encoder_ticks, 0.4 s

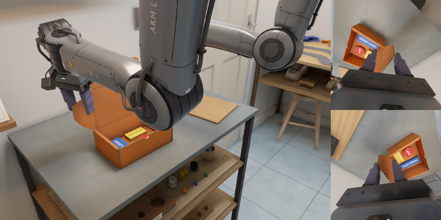R joints 2 -9 -1 99 -11 -95 -46, 461 -142 170, 9 14 -99, -85 53 0, 36. L joints 9 -11 0 90 -17 -96 -54, 491 120 170, 6 -16 -99, 95 30 1, 50. Torso joints 707. Base. Camera -131 468 522, 58 -66 -48, -76 -65 -2
2071,1942,2034,3170,1922,962,1525,36,2146,1924,2046,3076,1858,959,1429,50,707,0,0,2048

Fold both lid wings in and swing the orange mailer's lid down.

2071,1942,2034,3170,1922,962,1525,0,2146,1924,2046,3076,1858,959,1429,0,707,0,0,2048
